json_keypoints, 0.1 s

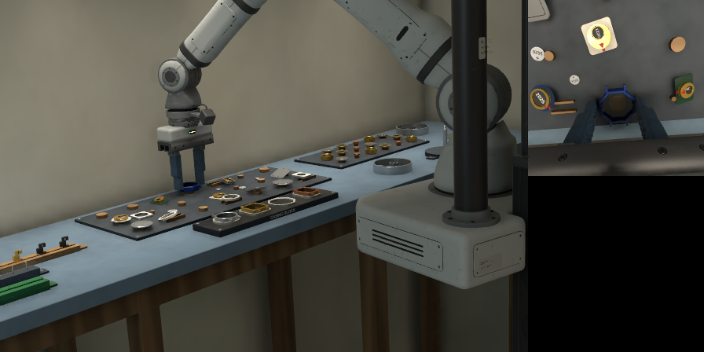R 557 318 24, 0 0 -100, -19 98 0, 46. Camera -1034 1130 454, 82 -52 -23, -54 -84 -6
{"arm": {"points": [557.2, 317.7, 144.5, 562.9, 285.4, 24.4, 550.5, 350.3, 24.6]}}

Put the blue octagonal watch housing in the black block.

{"arm": {"points": [557.3, 317.7, 152.2, 562.8, 286.9, 32.1, 551.0, 348.9, 32.3]}}
